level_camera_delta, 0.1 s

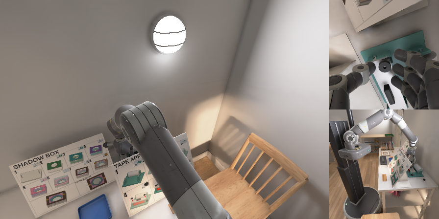R -227 836 554, 0 100 0, -11 0 99, 32, tips 0 -29 176, 30 26 178, 0 26 178, -30 26 178. Base. Camera 937, 0 64 77, 100 0 0

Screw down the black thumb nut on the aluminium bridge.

R501500500499443500501t500500500i500500500m500500500r500500500 B500500500
